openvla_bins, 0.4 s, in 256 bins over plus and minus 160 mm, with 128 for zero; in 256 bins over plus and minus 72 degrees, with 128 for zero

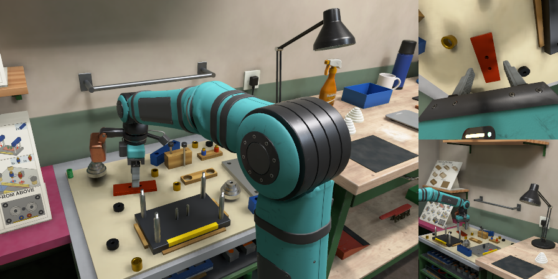R -226 112 960, -11 90 43, 25 45 -86, 65. Camera 601, 4 -89 -45

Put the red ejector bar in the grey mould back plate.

127 140 133 128 128 128 151
